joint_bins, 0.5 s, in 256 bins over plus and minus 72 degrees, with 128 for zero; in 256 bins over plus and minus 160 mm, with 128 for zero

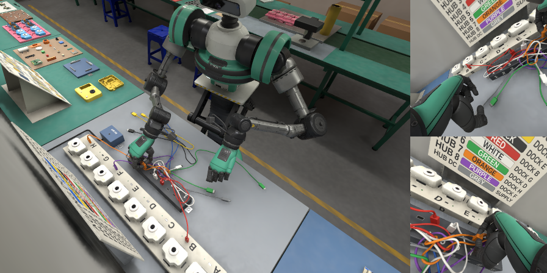R joints 39 13 -46 95 0 -84 62, 560 -31 48, 12 8 -99, 96 -25 9, 0, tips 16 35 106, 19 54 111, 6 45 62, -10 43 55, -22 42 50. L joints 19 53 -20 129 32 -83 44, 454 238 98, 0 1 -100, -100 -6 0, 14, tips 17 -26 107, 17 -67 108, 6 -43 75, -10 -40 67, -21 -39 59. Torso joints 274. Base. Camera 860 415 796, -58 -34 -74, -56 83 6

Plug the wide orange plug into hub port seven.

128 129 126 126 129 131 129 2 128 128 128 128 128 128 128 128 128 128 128 128 128 128 128 128 128 128 128 128 128 128 37 128 128 128 128 128 128 128 128 128 128 128 128 128 128 128 128 128 128 128
